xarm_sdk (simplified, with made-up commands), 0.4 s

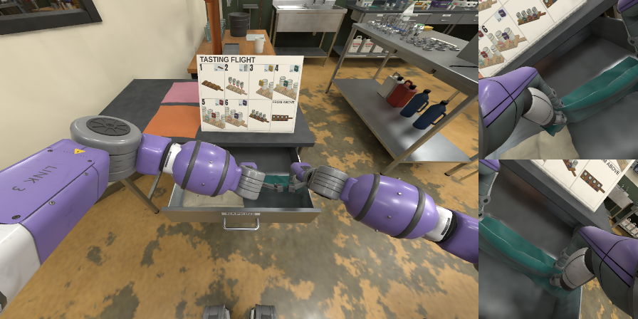R 480 -204 804, 5 0 -100, 100 0 5, 0, tips 15 35 125, 20 48 125, 4 47 125, -13 47 122. L 481 -41 804, 5 -1 -100, -100 1 -5, 0, tips 15 -38 126, 22 -51 126, 4 -48 126, -12 -47 122. Base. Head 0 50. Camera 155 0 1330, 64 0 -77, 0 -100 0
right.set_servo_cartesian([479.5, -204.0, 803.7, 177.0, -0.1, 89.8])
right.set_gripper_position(0)
right.move_thumb(14.9, 34.7, 124.8)
right.move_index(20.5, 47.9, 124.8)
right.move_middle(3.8, 46.6, 125.2)
right.move_ring(-12.9, 46.7, 121.7)
left.set_servo_cartesian([480.8, -40.5, 804.0, -176.9, -0.3, -90.5])
left.set_gripper_position(0)
left.move_thumb(14.8, -37.6, 125.8)
left.move_index(21.8, -51.0, 125.9)
left.move_middle(4.5, -48.3, 125.9)
left.move_ring(-12.4, -47.5, 122.0)
base.move(0.0, 0.0, 0.0)
head.move(-0.1, 49.9)

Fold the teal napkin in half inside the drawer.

right.set_servo_cartesian([472.5, -203.9, 775.4, 172.9, -0.1, 89.8])
right.move_thumb(15.9, 48.1, 120.8)
right.move_index(20.0, 42.6, 122.7)
right.move_middle(4.6, 44.2, 124.2)
right.move_ring(-12.8, 47.4, 121.7)
left.set_servo_cartesian([474.0, -40.3, 775.7, -172.8, -0.2, -90.2])
left.move_thumb(15.7, -53.0, 121.2)
left.move_index(20.4, -42.3, 123.0)
left.move_middle(4.7, -43.4, 123.2)
left.move_ring(-12.4, -48.3, 122.0)
